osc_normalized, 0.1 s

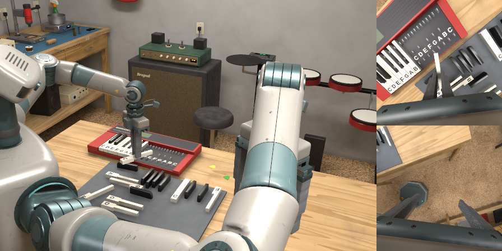R 387 -480 1272, 0 0 -100, 0 -100 0, 128. L 601 334 949, -1 -1 -100, -6 -100 1, 11. Base. Camera -162 -900 1776, 57 69 -44, 78 -63 2

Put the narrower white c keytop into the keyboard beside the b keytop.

[0.000, 0.000, 0.000, 0.000, 0.000, 0.000, -1.00, 0.090, 0.100, -0.004, 0.001, 0.007, 0.163, 1.00, 0.000, 0.000, 0.000]
